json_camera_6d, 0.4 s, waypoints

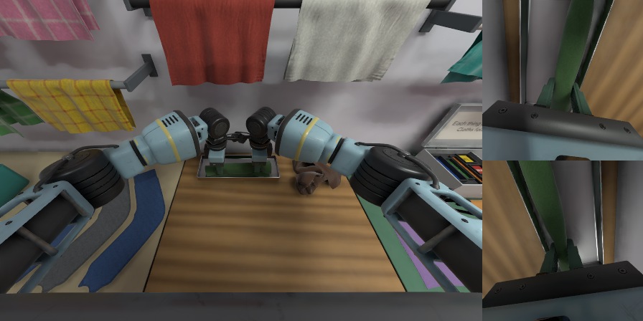R 61 23 634, 1 65 76, 3 -76 65, 18. L -80 26 634, 0 65 76, -1 76 -65, 31. Base. Head 0 48. Camera 1310, 0 -67 -74
{"right": {"position": [0.061, 0.023, 0.634], "rotation": [-1.000, -0.017, 0.024, 0.028, -0.760, 0.649], "gripper": 0.018}, "left": {"position": [-0.080, 0.026, 0.634], "rotation": [1.000, 0.013, -0.004, -0.012, 0.760, -0.650], "gripper": 0.031}, "base": [0.000, 0.000, 0.000], "head": [-0.002, 0.839]}

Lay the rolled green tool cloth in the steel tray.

{"right": {"position": [0.061, 0.019, 0.651], "rotation": [-1.000, -0.017, 0.023, 0.028, -0.793, 0.608], "gripper": 0.016}, "left": {"position": [-0.080, 0.022, 0.651], "rotation": [1.000, 0.013, -0.004, -0.013, 0.794, -0.608], "gripper": 0.030}, "base": [0.000, 0.000, 0.000], "head": [-0.002, 0.839]}
